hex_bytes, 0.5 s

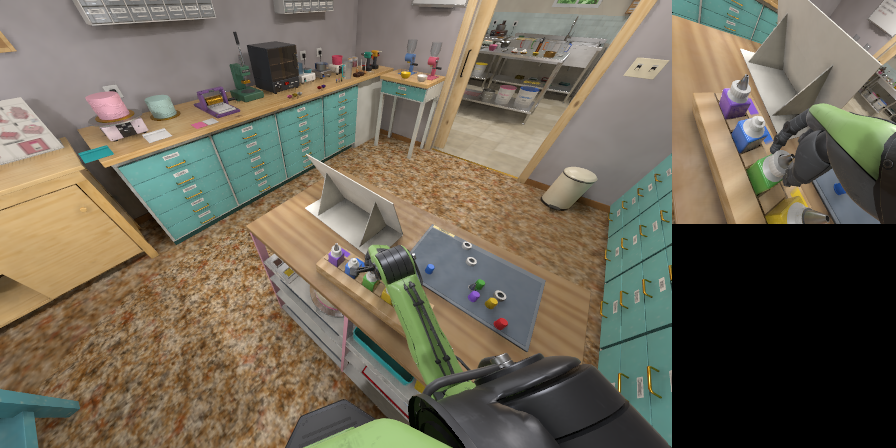R 113 592 371, 0 100 0, 6 0 100, 5, tips -2 32 124, 31 60 125, 7 45 69, -11 42 61. Base. Head -17 46. Camera 709, 0 72 70, 100 0 0

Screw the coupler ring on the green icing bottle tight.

800800800800800800FFF8687D57EF7CD8257FA800800800800800800800800800800800
